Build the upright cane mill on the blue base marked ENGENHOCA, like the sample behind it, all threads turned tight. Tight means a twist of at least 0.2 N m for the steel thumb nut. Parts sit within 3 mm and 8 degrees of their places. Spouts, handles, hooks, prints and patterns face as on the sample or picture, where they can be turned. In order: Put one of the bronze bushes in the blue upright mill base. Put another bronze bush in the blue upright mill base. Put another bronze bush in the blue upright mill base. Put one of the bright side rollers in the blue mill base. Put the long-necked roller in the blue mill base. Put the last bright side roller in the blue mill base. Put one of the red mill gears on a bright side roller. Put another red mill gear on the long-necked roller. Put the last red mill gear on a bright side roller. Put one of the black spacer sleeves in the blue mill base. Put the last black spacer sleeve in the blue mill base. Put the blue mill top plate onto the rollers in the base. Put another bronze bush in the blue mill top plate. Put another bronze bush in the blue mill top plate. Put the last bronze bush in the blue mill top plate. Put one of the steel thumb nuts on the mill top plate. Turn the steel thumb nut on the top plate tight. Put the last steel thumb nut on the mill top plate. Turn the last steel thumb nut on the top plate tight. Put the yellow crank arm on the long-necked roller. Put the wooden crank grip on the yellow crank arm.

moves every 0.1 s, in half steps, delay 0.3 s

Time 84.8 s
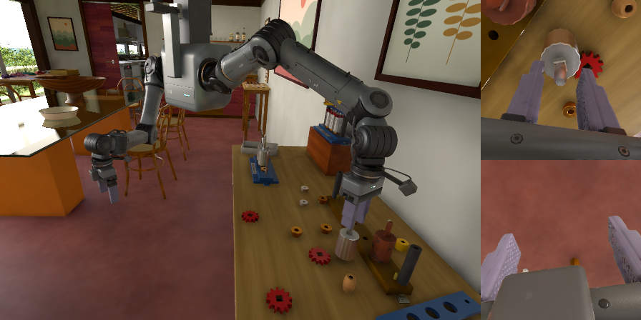C523 R374631453500600500426500567094e382594541 L572596377500600500416500446036e518492424

L500500500
hold
L500500500500500500465
hold
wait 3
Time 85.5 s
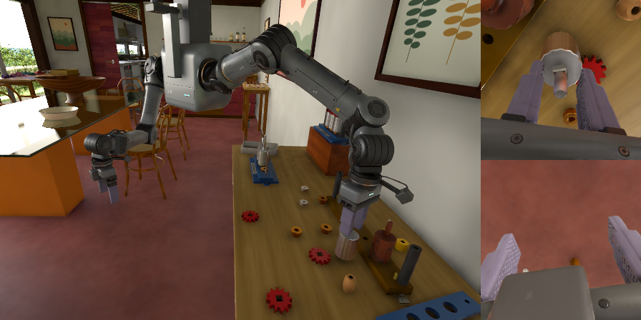C523 R374631453500600500426500567094e382594541 L572599377500600500416500446036e518495424

hold
hold
hold
hold
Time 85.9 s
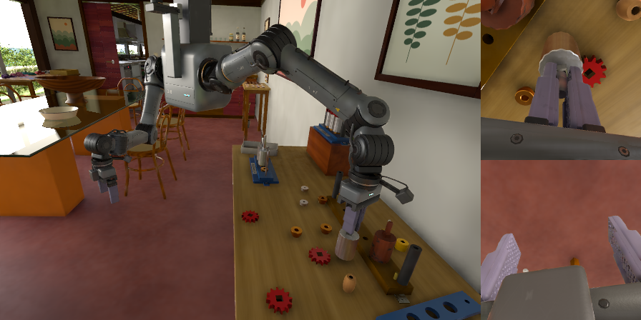C523 R374631453500600500426500567094e382594541 L572599377500600500416500446012e518495424

hold
L500480503500502500500
L500456506500504500500
L499430510500510500500
L498412520500518500500
L497408530500522500500
L495410534500524500500
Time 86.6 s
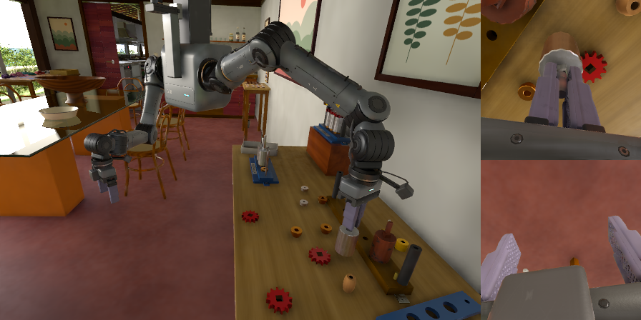C523 R374631454500600500426500567094e382594541 L572595378500600500415500447012e517493424

L497412535501526499500
L497412535501528499500
L495414534500526500500
L497422533500524500500
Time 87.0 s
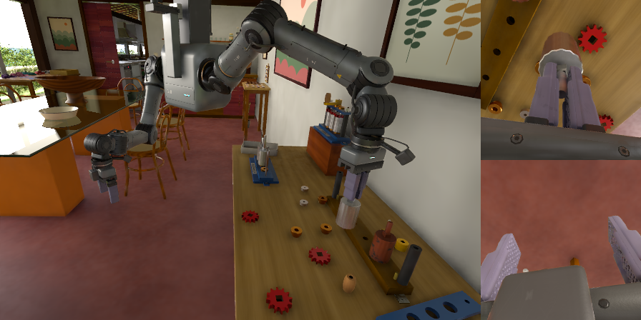C523 R374631453500600500426500567094e382594541 L571577385499600500408499461012e511481427

L498442528500522500500
L498466520500516500500
L499484510
hold
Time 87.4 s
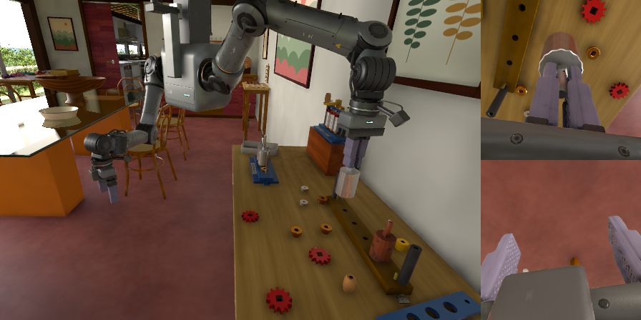C523 R374631453500600500426500567094e382594541 L570559392500600500402500480012e505472430

hold
B500499500
L501496499 B498495500
B494487500
B490477500
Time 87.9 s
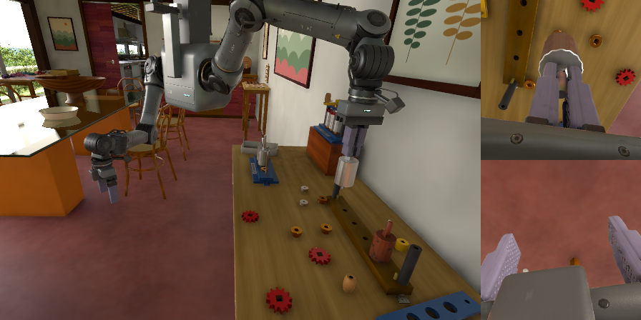C523 R374631453500600500426500567094e382594541 L569555395500600500401500487012e504470431

B486468500
B483460499
B480453499
B478448500
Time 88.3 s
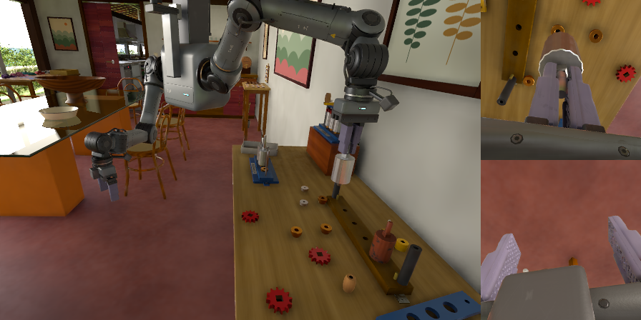C523 R372631458500600500426500567094e380594546 L567555400500600500401500487012e501470436

B477444500
B475441499
B474439499
B475439500
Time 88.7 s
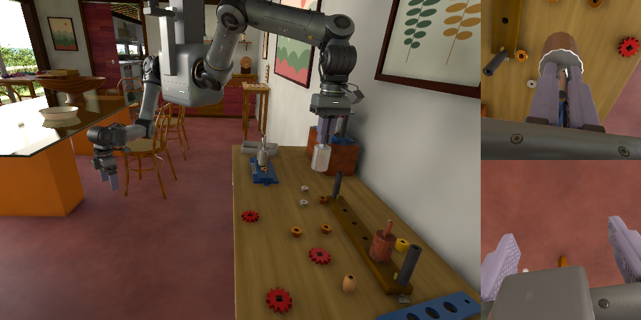C523 R362631479500600500426500567094e370594566 L558555420500600500401500487012e492470456

B476442500
B477445499
B479450499
B481456500
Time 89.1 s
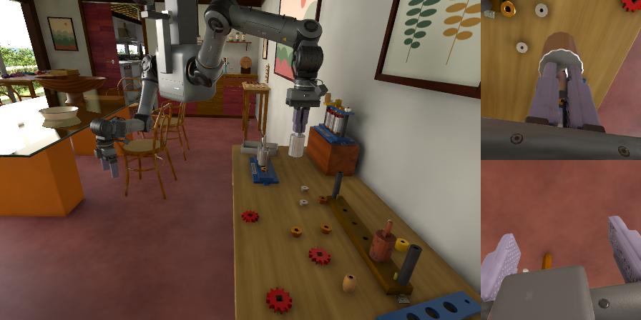C523 R349631506500600500426500567094e358594593 L545555447500600500401500487012e479470483

B484463500
B488471500
B492480500
B495489500
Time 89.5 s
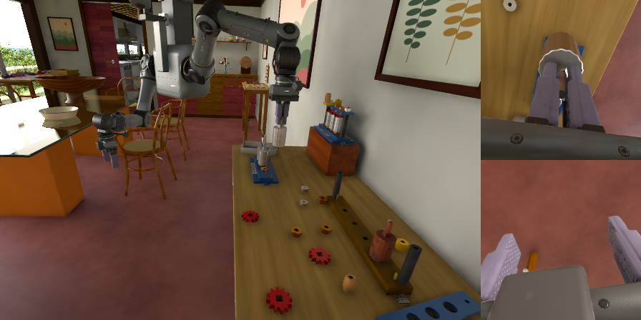C523 R339631529500600500426500568094e348594615 L534555470500600500401500487012e469470505

hold
hold
hold
hold
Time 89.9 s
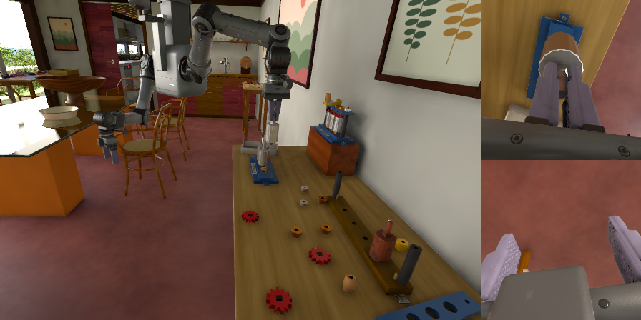C523 R334631538500600500426500568094e343594625 L530555479500600500401500487012e464470515

hold
hold
hold
L499494510500508500500
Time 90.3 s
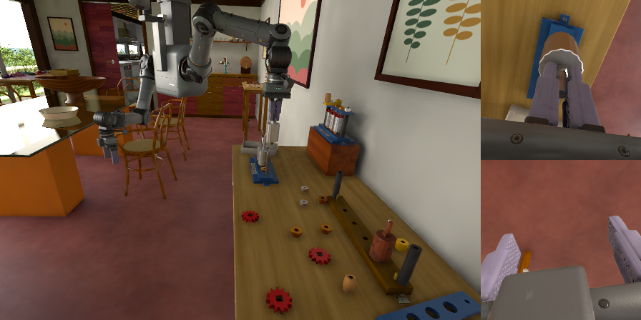C523 R335631537500600500426500568094e343594625 L530555478500600500401500487012e465470514

L497494527500518500500
L496496540500526500500
L493504546500532500500e476496497
L493528548501532499500e479502494
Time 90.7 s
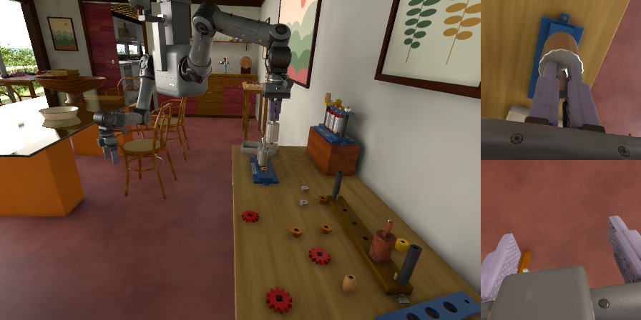C523 R335631538500600500426500568094e343594625 L530555480500600500401500490012e464470514

L496556545500530500500e484522482
L494578538500526500500e495538473
L495590528501520501500e502544472
L498590520501514501500e510546474
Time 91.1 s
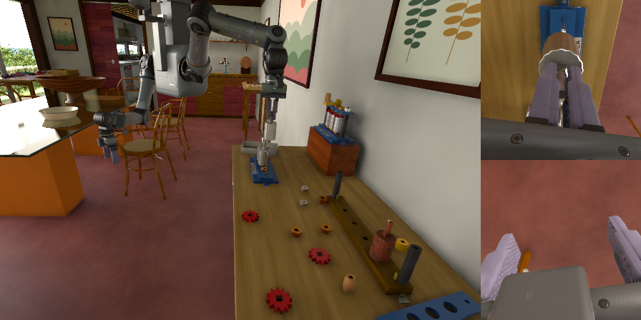C523 R335631538500600500426500568094e343594625 L529558489500600500401500512012e459470513

L499584516500510500500e515542481
L500564508500506500500
L500540503
L501516499
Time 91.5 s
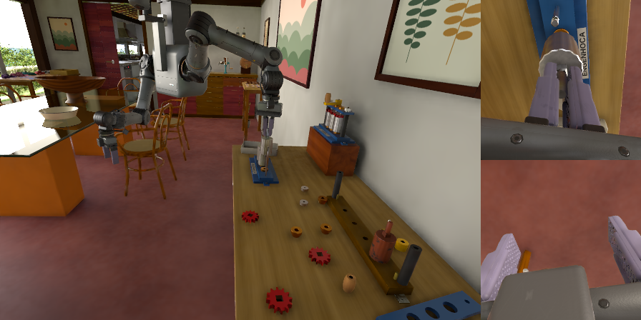C523 R335631538500600500426500568094e343594625 L527578496500600500404500528012e459480507

hold
hold
L500496500
hold
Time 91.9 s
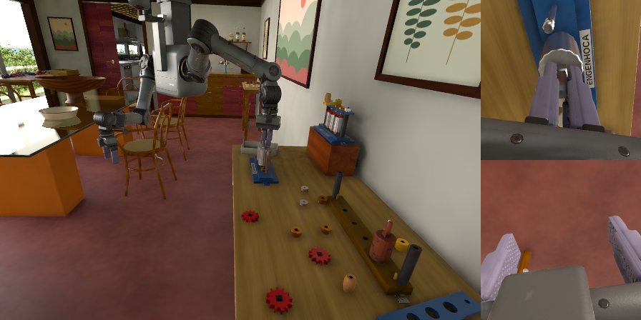C523 R335631538500600500426500568094e343594625 L527589498500600500405500531012e461485505

L500500500
L501504499499502499500
L501506499
L500506500500500500500
L500506500
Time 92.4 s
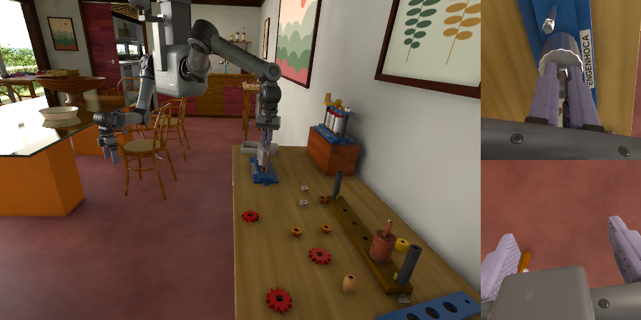C523 R335631538500600500426500568094e343594625 L527589498500600500405500531012e461486505

L501506499
L501506499
L501506499
L501506499
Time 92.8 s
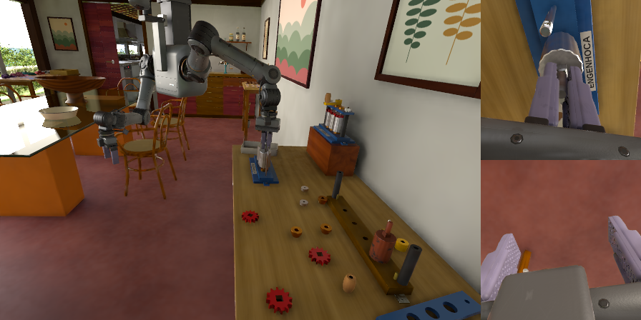C523 R335631538500600500426500568094e343594625 L527592498500600500405500531012e461487504

L501504499
L500500500
hold
hold
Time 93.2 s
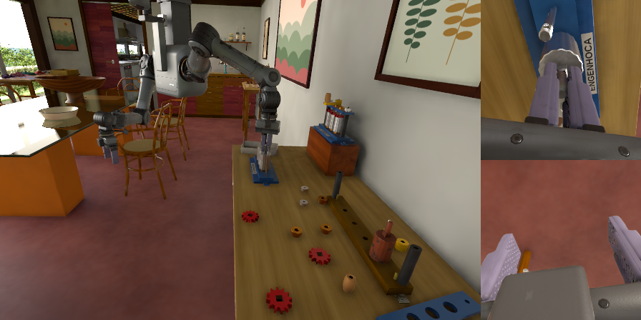C523 R335631538500600500426500568094e343594625 L527594498500600500405500531012e462488504

hold
L501500499500500500512
hold
hold
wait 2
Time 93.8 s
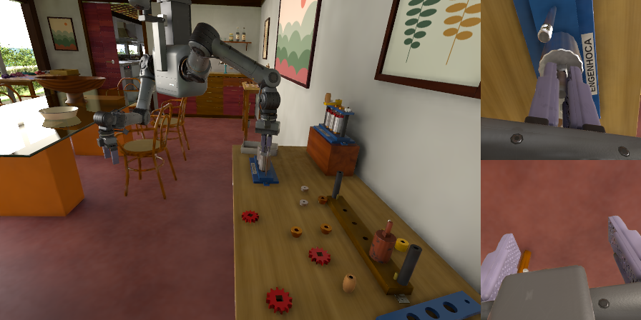C523 R335631538500600500426500568094e343594625 L527595498500600500405500531012e462488504

hold
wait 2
L500474500500500500540
L501448496500500500540
L512434476500498500540
